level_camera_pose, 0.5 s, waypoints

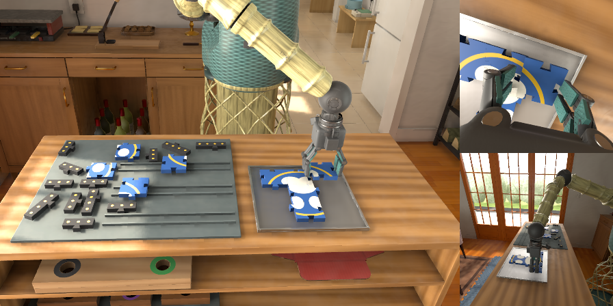R 289 676 992, 0 100 0, 100 0 5, 82. Base. Camera 725, 1 53 85, 100 -2 0
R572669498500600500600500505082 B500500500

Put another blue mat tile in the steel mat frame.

R573671498500600500600500505078
